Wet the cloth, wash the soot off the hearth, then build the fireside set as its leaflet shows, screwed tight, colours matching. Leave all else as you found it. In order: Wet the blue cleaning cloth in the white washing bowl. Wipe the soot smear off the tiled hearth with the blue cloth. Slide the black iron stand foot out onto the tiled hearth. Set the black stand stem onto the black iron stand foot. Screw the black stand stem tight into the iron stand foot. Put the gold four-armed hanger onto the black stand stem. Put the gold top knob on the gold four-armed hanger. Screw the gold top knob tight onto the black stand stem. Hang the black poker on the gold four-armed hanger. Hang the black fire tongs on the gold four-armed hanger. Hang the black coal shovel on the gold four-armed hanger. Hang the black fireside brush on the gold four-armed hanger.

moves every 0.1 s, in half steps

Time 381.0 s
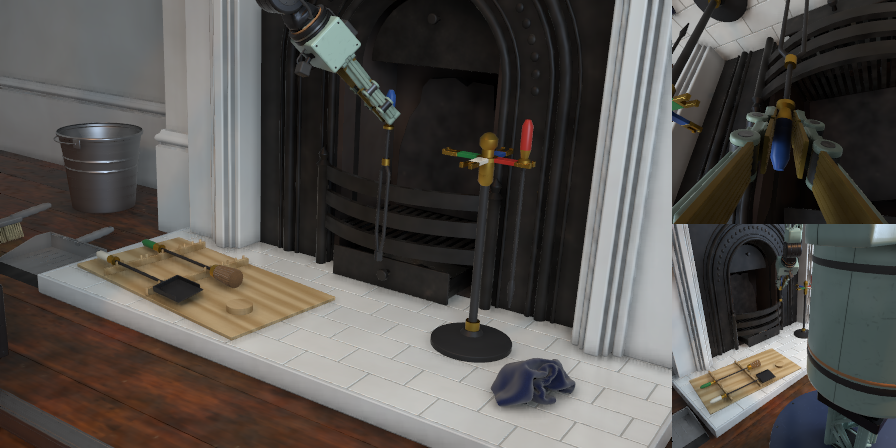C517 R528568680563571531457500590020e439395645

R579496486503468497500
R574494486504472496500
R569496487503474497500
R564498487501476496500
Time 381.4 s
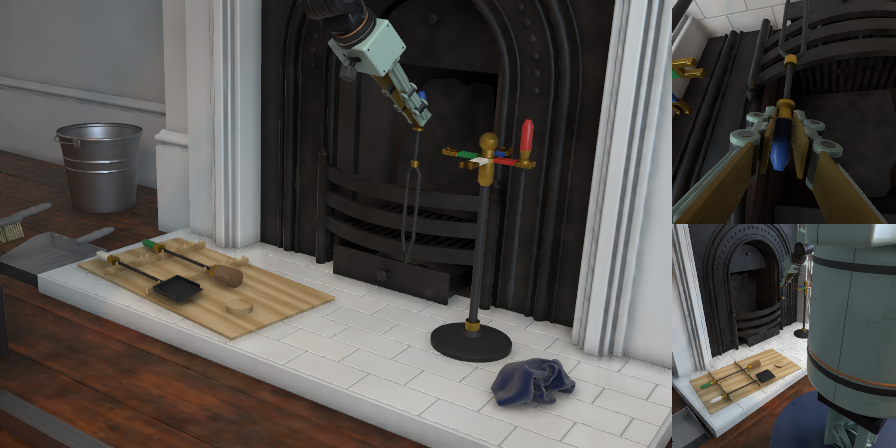C517 R543568677555571544439498579020e445402630

R561496490501478496500
R558494490501480496500
R559496492501480496500
R564496490503480494500
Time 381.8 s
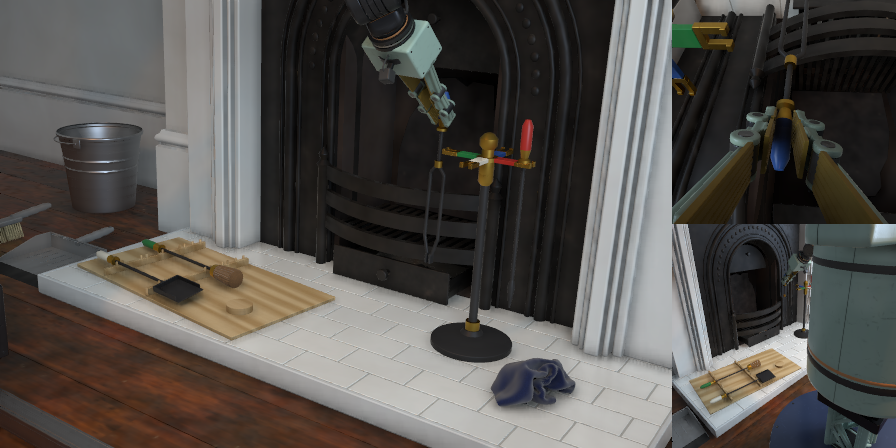C517 R556568676547571553427498568020e448410621

R567498487503482494500
R575496485503484494500
R581498479500488494500
R588500472500494494500
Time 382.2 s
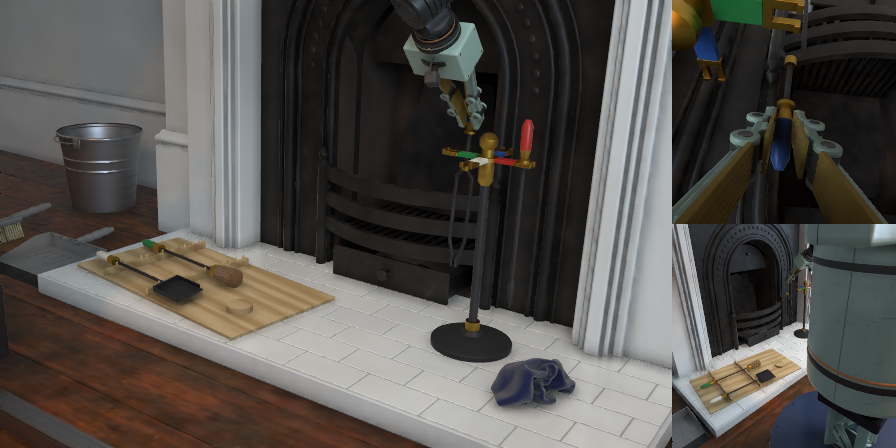C517 R571568671539572558419497558020e451426614

R591500466
R584502462503502492500
R567502462
R547500465
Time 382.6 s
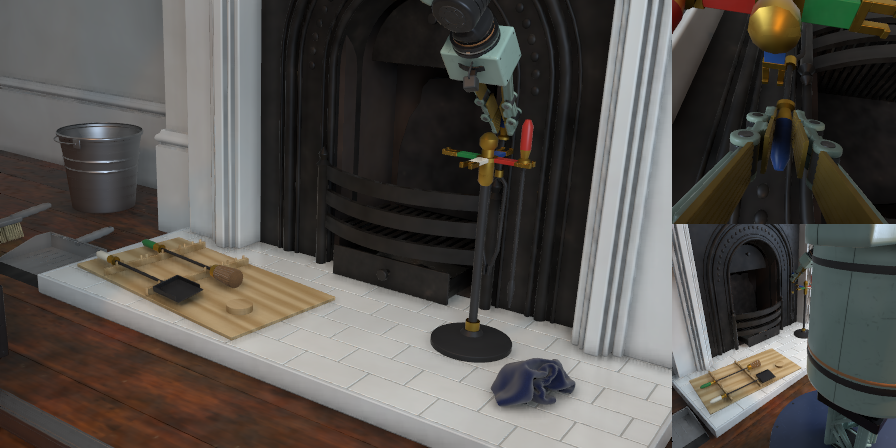C517 R587569663539572558418498557020e452447607

R528500475
hold
hold
hold
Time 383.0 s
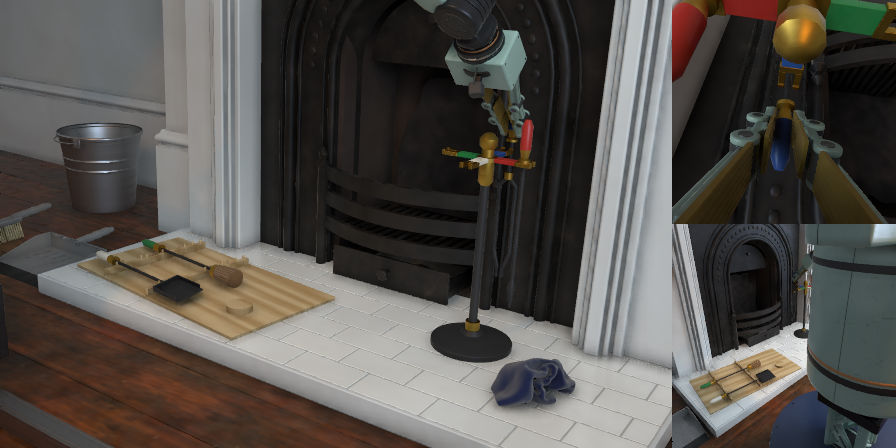C517 R589569661542570558419500559020e451452605

hold
hold
R494500491
R489502483
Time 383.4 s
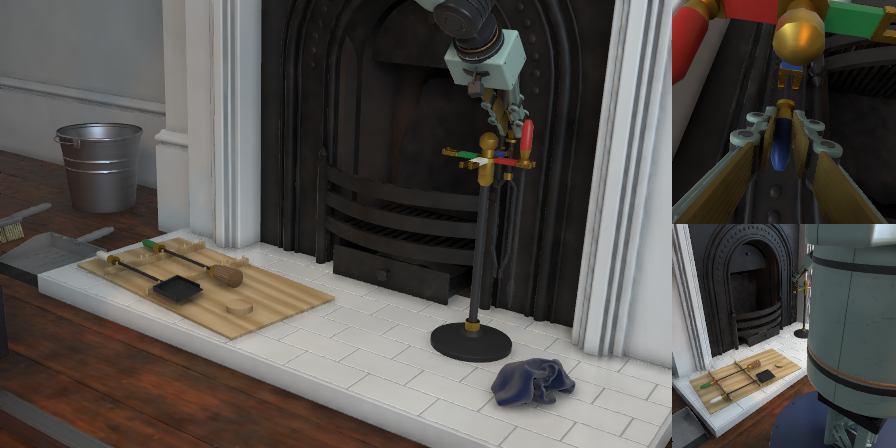C517 R588569660542570558419500559020e452450605

R483500474
R480502472
R482502473
R483508480
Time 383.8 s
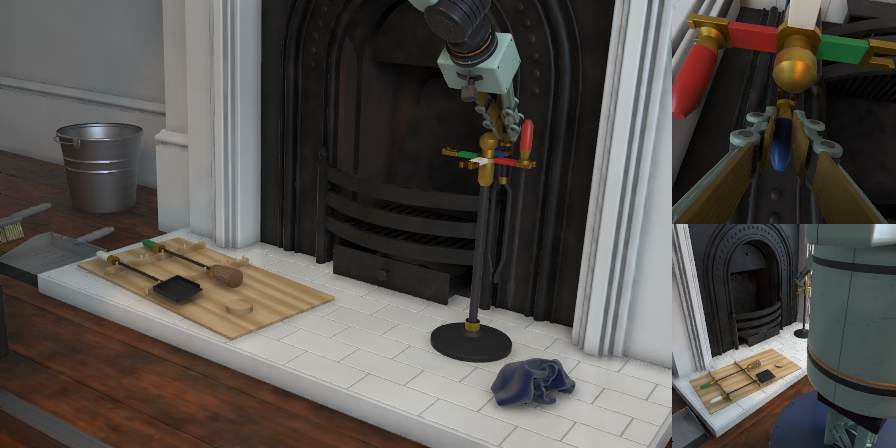C517 R585571654542570558419500559020e452444601

R490512490
R496512496
hold
hold
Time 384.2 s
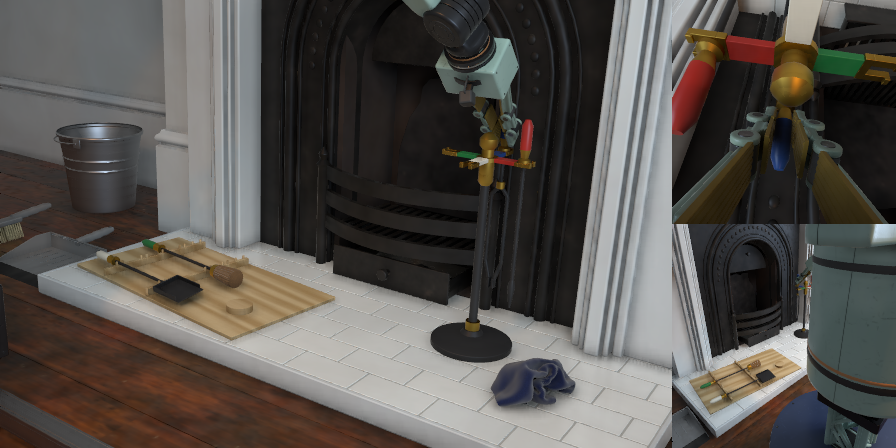C517 R584573653542570558419500558020e452445601

hold
hold
R500500500500500500516
hold
hold
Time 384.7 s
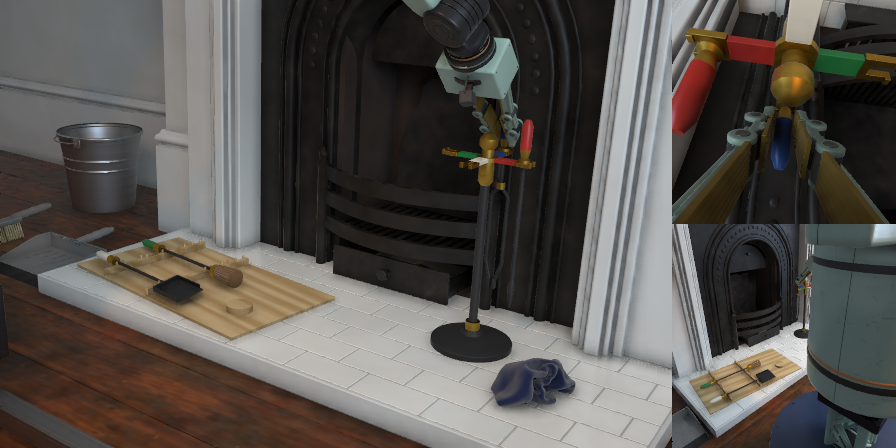C517 R584573653542570558419500558030e452445601

hold
hold
hold
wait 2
R496482493
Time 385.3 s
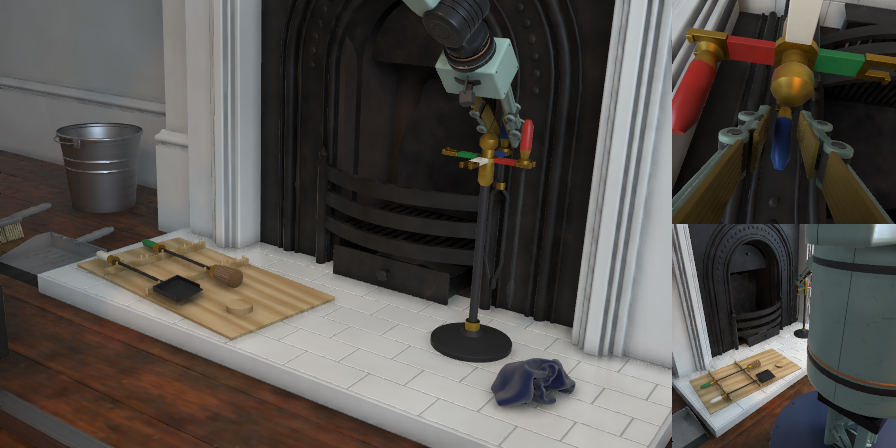C517 R584573653542570558419500558036e452445601

R489460486
R483434477
R475430474500500503500
R452444486508506509500
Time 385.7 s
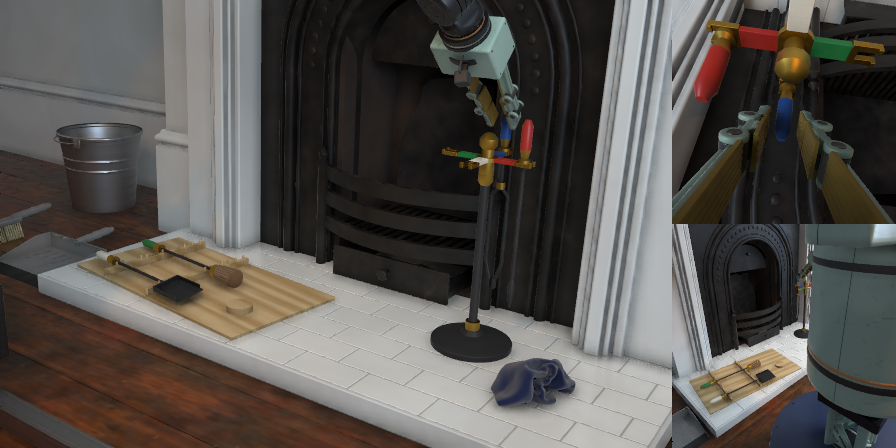C517 R580561649543569558420500560036e452428598

R428472504518512516500
R409508525524516521500
R398532539527520527500
R395546548527524527500
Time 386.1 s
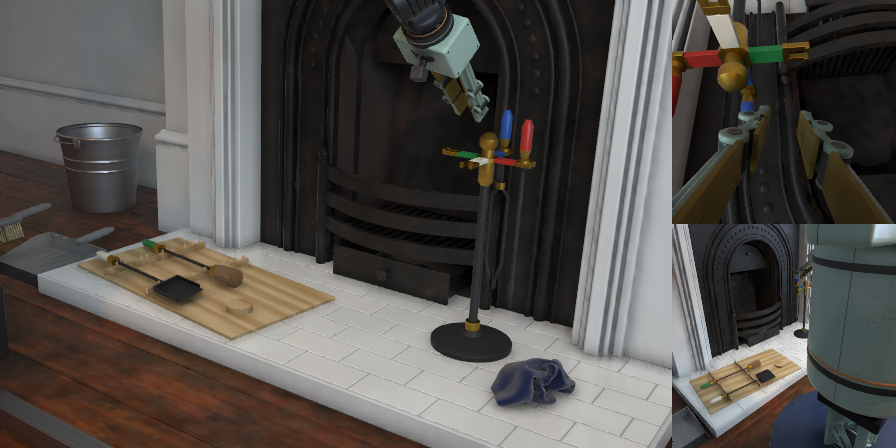C517 R562561653543565563430480569036e451414598

R397548546523526526500
R395548545518526524500
R397544546517526523500
R397546546513526521500
